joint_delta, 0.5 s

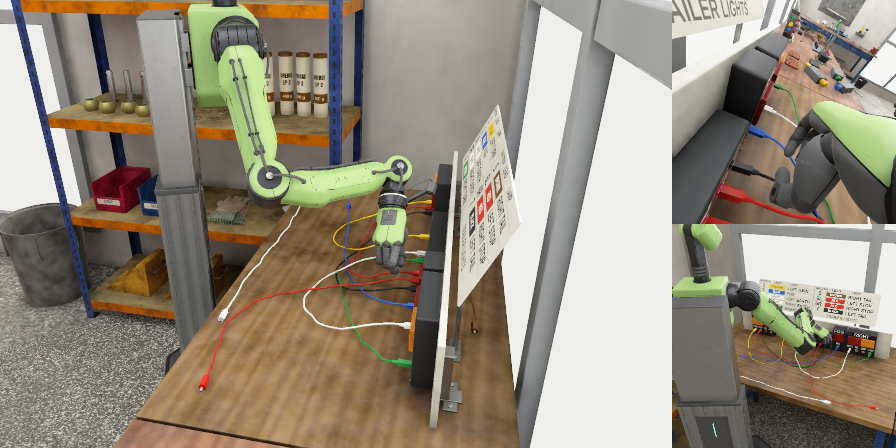R joints 1 41 95 -110 118, 367 -520 83, 9 -15 -98, -52 -85 8, 8, tips 17 31 107, 18 63 108, 7 44 74, -10 40 66. Torso joints 773. Base. Camera 22 -1497 697, 18 88 -44, 98 -21 0

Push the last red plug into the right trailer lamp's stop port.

R497502501501502501t500500500i500500500m500500500r500500500 B500500461
